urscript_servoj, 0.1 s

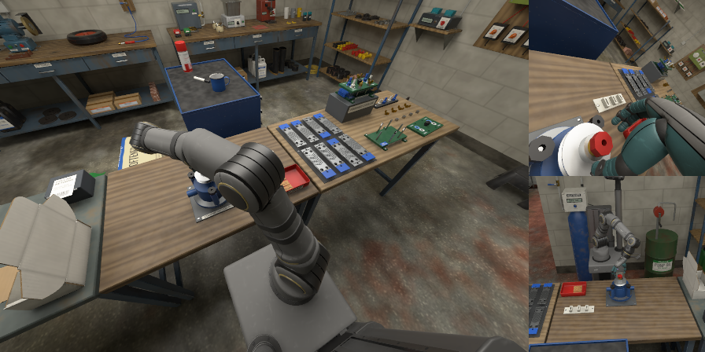R joints -31 22 0 85 -37 81 106, 491 133 197, 0 0 -100, 40 -92 0, 52, tips 12 7 104, 20 72 105, 6 72 105. Torso joints 513. Base. Camera 8 126 659, 56 -28 -78, -45 -89 0
servoj([-0.5398, 0.3893, -0.0036, 1.4752, -0.6486, 1.4075, 1.8460])
rq_move(90)
set_thumb([0.012, 0.007, 0.104])
set_index([0.020, 0.072, 0.105])
set_middle([0.006, 0.072, 0.105])
set_torso([0.513])
set_base([0.000, 0.000, 0.0000])

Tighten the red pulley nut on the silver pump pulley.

servoj([-0.5435, 0.1993, 0.0130, 1.5621, -0.6550, 1.4396, 1.7155])
rq_move(66)
set_thumb([0.013, 0.003, 0.104])
set_index([0.020, 0.075, 0.105])
set_middle([0.005, 0.075, 0.105])
